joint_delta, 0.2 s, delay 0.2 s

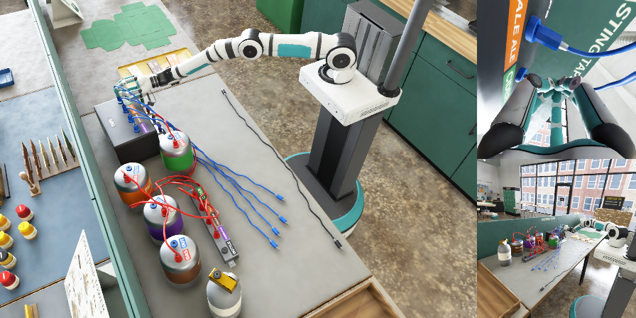R joints 36 83 41 -49 -45 66, 884 -441 214, 100 -7 -2, -1 -46 89, 8, tips 0 -9 144, 5 -1 142, 10 8 145, -8 11 146, -12 -1 144. Torso joints 748. Base. Camera 1008 910 1285, -30 -56 -78, -88 47 0

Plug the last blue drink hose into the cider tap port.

R495471514340605619501t500517488i481506484m482480480r517477480l524505482 B500500500
